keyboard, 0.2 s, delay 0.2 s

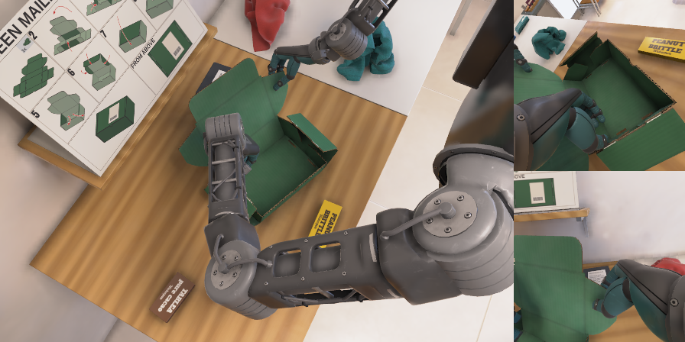R 7 969 698, -43 81 -41, -67 1 74, 0, tips 15 40 123, 19 53 125, 6 50 123, -13 48 121. L -96 1042 491, -39 90 -20, -65 -42 -64, 22, tips 15 -29 124, 24 -67 125, 6 -66 125, -10 -40 65. Base. Camera 1138, -4 91 42, 100 4 0

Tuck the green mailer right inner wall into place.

R> index 0 3 2 middle -1 2 1 L> a8 f6 s6 z3
